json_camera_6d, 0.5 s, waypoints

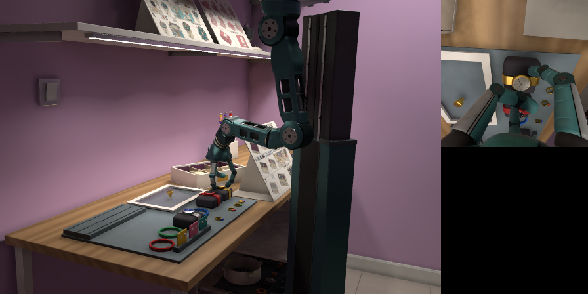R -9 142 1649, -3 98 17, 63 15 -76, 52, tips 0 30 107, 32 18 152, -32 18 152. Base. Camera 489, 2 -98 -17
{"arm": {"position": [-0.009, 0.142, 1.649], "rotation": [0.777, -0.088, 0.624, 0.629, 0.151, -0.762], "gripper": 0.052, "thumb": [0.000, 0.030, 0.107], "index": [0.032, 0.018, 0.152], "middle": [-0.032, 0.018, 0.152]}, "base": [0.000, 0.000, 0.000]}

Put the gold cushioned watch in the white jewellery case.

{"arm": {"position": [-0.009, 0.142, 1.649], "rotation": [0.777, -0.088, 0.624, 0.629, 0.151, -0.762], "gripper": 0.027, "thumb": [0.000, 0.030, 0.107], "index": [0.019, 0.011, 0.153], "middle": [-0.018, 0.010, 0.153]}, "base": [0.000, 0.000, 0.000]}
